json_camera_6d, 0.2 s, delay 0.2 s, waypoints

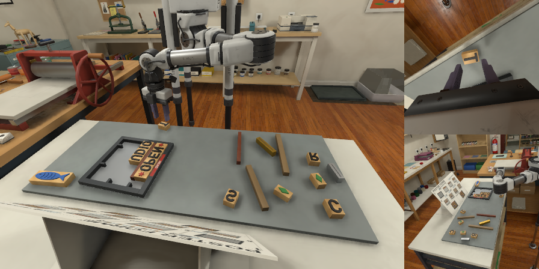R -167 -74 784, 4 81 59, 88 25 -40, 45. Base. Camera 469, -4 -81 -59
{"arm": {"position": [-0.167, -0.074, 0.784], "rotation": [0.472, -0.531, 0.704, 0.881, 0.248, -0.403], "gripper": 0.045}, "base": [0.000, 0.000, 0.000]}

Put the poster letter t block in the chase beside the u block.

{"arm": {"position": [-0.166, -0.073, 0.792], "rotation": [0.472, -0.533, 0.702, 0.881, 0.249, -0.404], "gripper": 0.045}, "base": [0.000, 0.000, -0.001]}
